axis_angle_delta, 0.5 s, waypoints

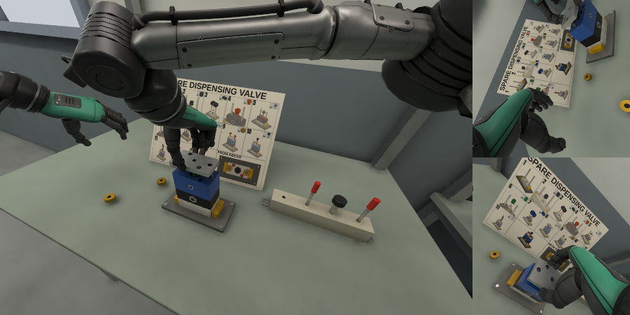R 497 -18 165, -2 -3 -100, 81 -58 0, 44, tips 17 18 124, 23 77 125, 6 76 125, -10 43 56, -22 41 51. L 672 208 136, 39 1 -92, -21 97 -8, 70, tips 15 -5 125, 21 -89 126, 4 -89 125, -12 -90 122, -28 -91 109. Base. Head -16 22. Camera 205 -25 377, 77 -25 -59, -26 -96 7

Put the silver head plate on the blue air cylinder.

right position: 0.0 0.0 -1.3; gripper: 2.9; thumb: 0.3 3.1 -0.9; index: -0.1 -1.6 -0.3; middle: 0.0 -1.7 -0.6; ring: 0.0 0.0 0.0; little: 0.1 -0.1 0.1
left position: 0.0 0.0 0.0; gripper: 7.0; thumb: 0.0 0.0 0.0; index: 0.0 0.0 0.0; middle: 0.0 0.0 0.0; ring: 0.0 0.0 0.0; little: 0.0 -0.1 0.0
base: 0.0 0.0 0.0
